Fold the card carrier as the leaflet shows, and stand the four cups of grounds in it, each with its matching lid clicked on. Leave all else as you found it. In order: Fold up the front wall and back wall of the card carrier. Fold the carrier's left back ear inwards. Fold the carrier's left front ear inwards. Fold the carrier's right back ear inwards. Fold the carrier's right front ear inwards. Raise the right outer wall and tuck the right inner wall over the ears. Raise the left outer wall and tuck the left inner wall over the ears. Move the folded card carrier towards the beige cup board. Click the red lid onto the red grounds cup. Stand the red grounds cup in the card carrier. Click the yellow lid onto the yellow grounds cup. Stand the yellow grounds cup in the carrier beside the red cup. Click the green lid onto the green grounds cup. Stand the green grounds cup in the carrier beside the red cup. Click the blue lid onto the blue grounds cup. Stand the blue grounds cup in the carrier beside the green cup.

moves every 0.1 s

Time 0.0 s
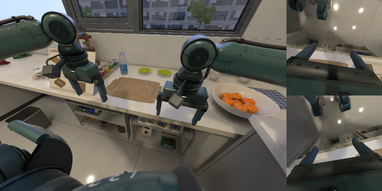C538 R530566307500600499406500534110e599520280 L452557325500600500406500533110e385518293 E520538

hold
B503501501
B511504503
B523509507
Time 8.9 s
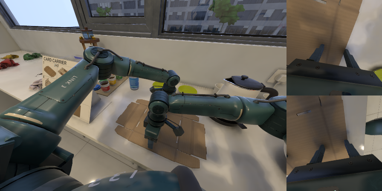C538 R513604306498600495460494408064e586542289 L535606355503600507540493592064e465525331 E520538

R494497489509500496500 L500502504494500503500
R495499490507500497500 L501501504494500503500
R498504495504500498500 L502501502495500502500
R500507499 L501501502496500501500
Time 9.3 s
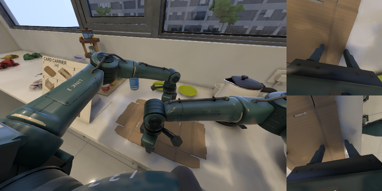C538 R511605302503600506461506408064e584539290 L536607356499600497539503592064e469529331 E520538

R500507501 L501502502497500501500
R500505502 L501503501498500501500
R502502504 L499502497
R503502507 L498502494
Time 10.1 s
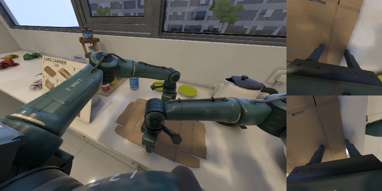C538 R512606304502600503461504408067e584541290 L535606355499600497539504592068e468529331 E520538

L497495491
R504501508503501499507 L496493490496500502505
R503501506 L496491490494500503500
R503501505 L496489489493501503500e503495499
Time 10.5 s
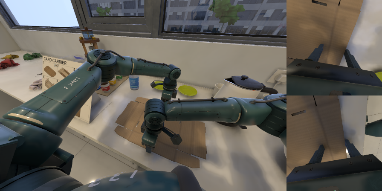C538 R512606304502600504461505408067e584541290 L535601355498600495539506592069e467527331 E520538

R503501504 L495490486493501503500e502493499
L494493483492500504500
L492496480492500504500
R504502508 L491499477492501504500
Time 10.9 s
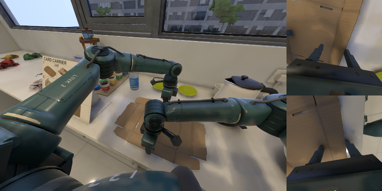C538 R512606304502600505461505408065e584541290 L533598349495599487539514591064e467524330 E520538

L491500476493501503500
L493497484
L493499486
L494502488
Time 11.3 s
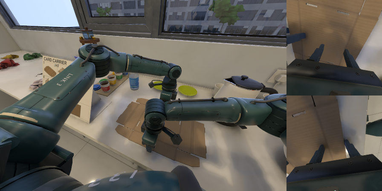C538 R512606304502600505460505408065e584541290 L530597342494599484539517590064e463523331 E520538

L495503490
L496504491
L496506492
R501501501 L497507493
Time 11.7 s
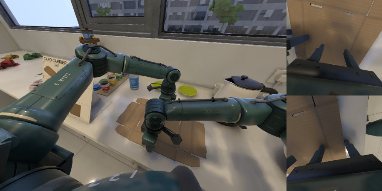C538 R512606304502600505460505408065e584541290 L528599338494599484539517590064e460523331 E520538

L498506495
hold
R500502501 L501498503e503496499
R500502500 L503494507
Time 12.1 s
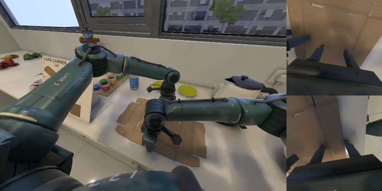C538 R512606304502600505460505408065e584541290 L528600338494598484539517590064e460523331 E520538

R500502499 L505492510
L505493511
R500502499 L503496507
L501499502
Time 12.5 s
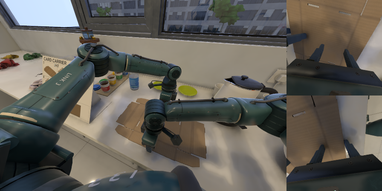C538 R512606304502600505460506408064e584541290 L529597342493598484539517590064e462523331 E520538

hold
hold
L505502512502500499500
L510503524504500498500
L513506529506500498500
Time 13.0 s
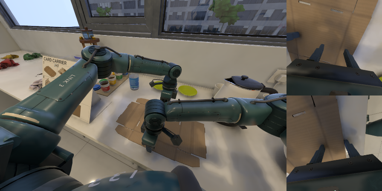C538 R512606304502600505460506408064e584541290 L532598349495599488539513591064e465524331 E520538

L513508529506500498500e516506497
L510514523505500498500
L506518514504500498500
L502519506
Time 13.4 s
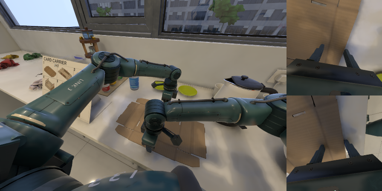C538 R512606304502600506460506408064e584541290 L536605357498600494539506592064e470529330 E520538

L500515501
R501502501 L499509496
R501502503 L498502494
R502502504 L497500494
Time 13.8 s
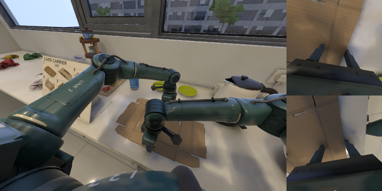C538 R512606304502600505461505408066e584541290 L535608356498600496539505592066e470530331 E520538

R502502504 L497498495
R502501505 L497496493498500501500
R503501506 L497495492
R503501507 L497495491497500502500
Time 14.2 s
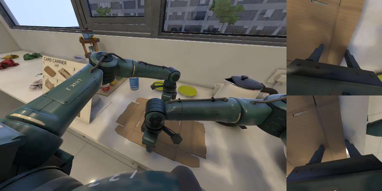C538 R512606304502600504461504408067e584541290 L535605355498600496539505592067e468529331 E520538

L496494490496500502507
R503501506502501499506 L496493489495500502500
L496493489495500502500
R503501506 L495493488494501503500
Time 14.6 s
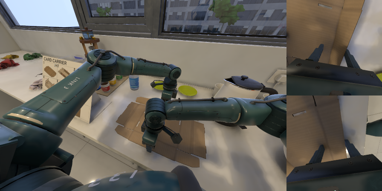C538 R512606304501600503461504408067e584541290 L534601353497600492539508592067e467527331 E520538

R503501505 L495492486494501503500e500494499
R502501505 L494494484494500503500
R502501505 L493495482494500503500
R502501504 L493497482495500502500
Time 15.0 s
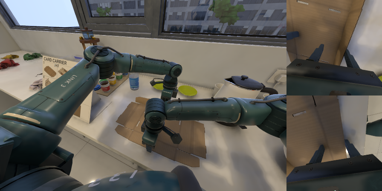C538 R512606304502600504461504408066e584541290 L532597348494599486539515591065e466525331 E520538

R502501503 L493498483
L493500484
R501501503 L493502485
L494505486
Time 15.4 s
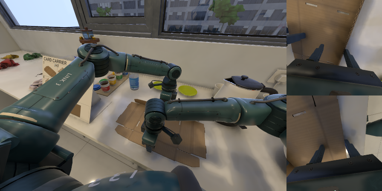C538 R512606304502600504461505408065e584541290 L529597342494599485539516591065e462523331 E520538

L494506488
L495508489e497498500
R501501502 L495508490
L497507493
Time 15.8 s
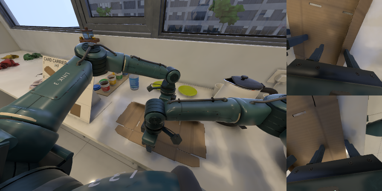C538 R512606304502600504461505408065e584541290 L528599339494599485539516591065e460522331 E520538

hold
L499501499
R500501501 L501497503
R500501500 L503495508
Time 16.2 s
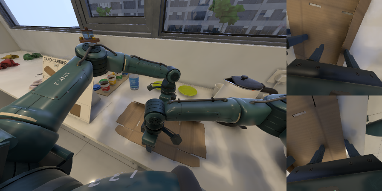C538 R512606304502600505460505408064e584541290 L528598340494599485539517591064e461522331 E520538

R500501500501500500510 L504495510
L503497506499500500510
hold
R499502498500500500490
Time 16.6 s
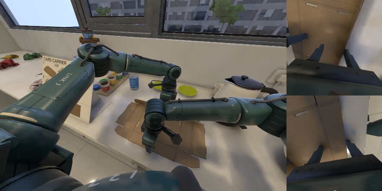C538 R512606304502600505460506408073e584541290 L529597342494599484539517591064e462523331 E520538

hold
hold
L500500500500500501497
L500501500
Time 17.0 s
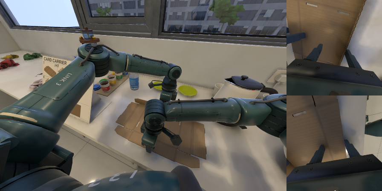C538 R512606304502600505461505408064e584541290 L530597342493599485538517591069e463523331 E520538

hold
hold
L501504504501500499471
L504508508503500499500
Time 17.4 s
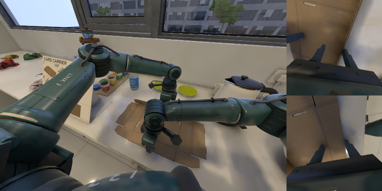C538 R512606304502600505461505408064e584541290 L530598343494599486539516591056e463523331 E520538

L504511510503500499500
L505512510503500498500
L503514507
L501515503502500499500
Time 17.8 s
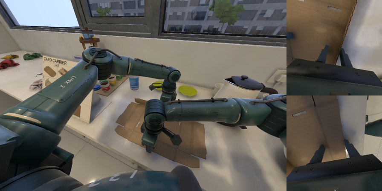C538 R512606304502600505461505408064e584541290 L532603347496599491539510592036e464526331 E520538

L500515501
L499514499
L499510497500500500500e501501500
R502501504 L498505496
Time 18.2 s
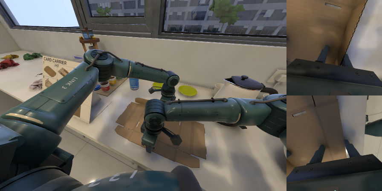C538 R512606304502600504461505408065e584541290 L531607347497600493539508592037e464527331 E520538

R503500506 L498502495
R503498507 L498502494
R504495508 L497502493
R505493510502501499507 L497502492
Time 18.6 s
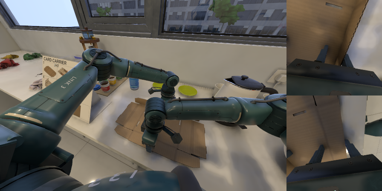C538 R512605304501600503461503408067e584541290 L531607347498600494539506592040e464527331 E520538

R505492511504501498500 L497502492498501501506
R506490511506501498500
R506488512507501497500 L498502493
R506486513509501496500 L499502493
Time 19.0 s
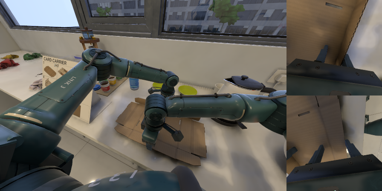C538 R512601305503600507461507408069e584538290 L531607347498600494539506592040e463527331 E520538

R507486515510501496500 L499502493
R508487517510501496500
R510490519510501495500e498486500 L498502492
R510494520510501495500e498488500 L498502493
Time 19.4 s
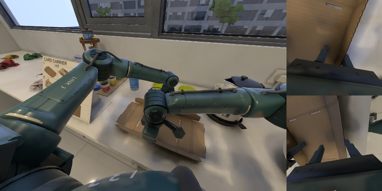C538 R514596309507598516461518410068e584534290 L531608348498600495539506592040e464528332 E520538

R511499522e500491499 L498502494
R512503524e504496498 L499503494
R512507524e503503499 L499502494
R511512522506501497500e501505500
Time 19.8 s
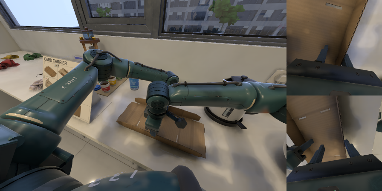C538 R517592316508598518462520410064e585530290 L531608348498600494539506592039e464527332 E520538

R509517518
R507520514
R505522510 L499502495
R504521506
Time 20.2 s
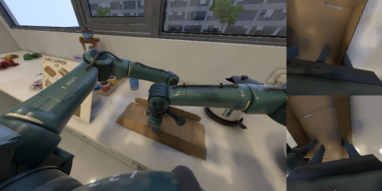C538 R519597321510597521461523411063e585532290 L531607347497600493540508592036e464527331 E520538

R503510506
hold
R500501499 L500501500
R499498496
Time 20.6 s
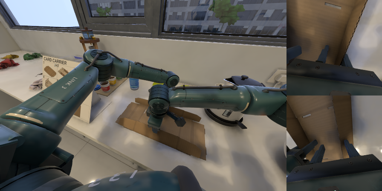C538 R519597321510597522461524411063e586533289 L531607347497600492540508591036e464527331 E520538

R497496491 L500498501500500500510
R495495488500500500500 L501494502
R494497486497500501500 L503490505500500500497
R493499485495500503500 L504488508501500500500
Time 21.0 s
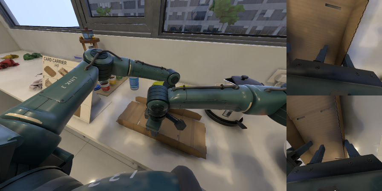C538 R517595315508598519461521410064e585532290 L532604348497600492540508591038e465527331 E520538

R493498484492500504500 L504488509502500499500
R493494484490500504500 L504487509503499499500
R495489489489500505500 L503483508503499499500
R498486494489500505500 L502479505503500498500e498486498
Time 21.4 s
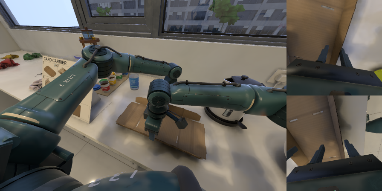C538 R514592310502600504460504408063e586533289 L534597352499600497539504592036e465524331 E520538

R499491497 L501479503503500498500
R499497499498499501500 L500482502503500499500
L500489501
hold
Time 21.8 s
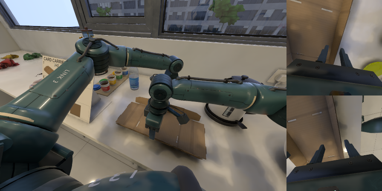C538 R514590309500600500461500408063e587534289 L534591353500600500539500592036e463519330 E520538

hold
hold
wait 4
R503500502500507500472 L492500505500500500464
R507500505500515500500e504495498 L483500512
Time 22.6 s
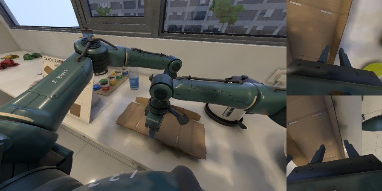C538 R515590310500600500454500411057e587534289 L531591354500600500539500592027e462519330 E520538

R512500507500522500500 L473500519
R515499508500527500500 L466500524e474501503
R515499509500529500500 L463500526e473501502
R515499510500530500500 L462499527e474499500
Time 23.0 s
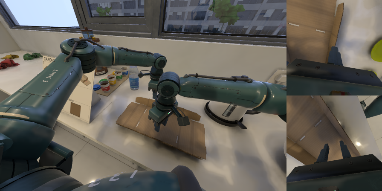C538 R521590314500600500422500437035e591532287 L516591365500600500539500592000e452520331 E520538

R515499510500530500500 L462499527
R515499509500529500500 L465499525
R515499509500529500500 L472500520500500500500
R516499509500530501500 L479500515
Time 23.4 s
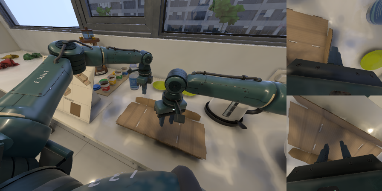C538 R528589318500600500402500479035e595532285 L502591375500600500539500592000e443521331 E520538

R516499510500530501500 L489500508
R515499510500529500500 L497500502
R514499509500529500500e506496496
R514502508500528500500e506496496
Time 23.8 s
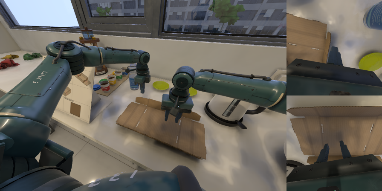C538 R534589322500600500402500519035e598532283 L500591376500600500539500592000e441522331 E520538

R511515507500521500500
R507528504500512500500
R503531502500505500500
R501529501
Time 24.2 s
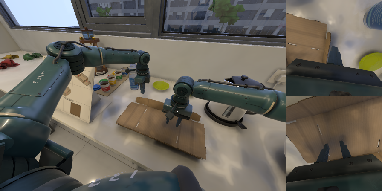C538 R537600324500600499408500540035e600537282 L500591376500600500539500592000e441522331 E520538

R499523500
R500515500
R500511500
R500511500
